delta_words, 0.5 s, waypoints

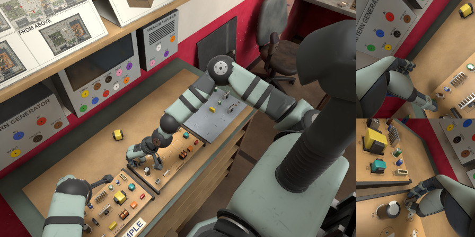R -136 854 462, -3 100 0, -100 -3 8, 8, tips 12 27 104, 20 47 105, 5 49 105, -9 36 47. L -289 748 300, 0 100 0, 75 0 -66, 81, tips 13 10 103, 18 -89 104, 3 -89 105, -11 -90 102. Base. Camera 904, 2 78 63, 100 -3 0

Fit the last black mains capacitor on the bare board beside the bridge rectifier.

R up 7 open 32t501486501i499518500m500516500r501498506 L right 0 tipaway 0 B500500500
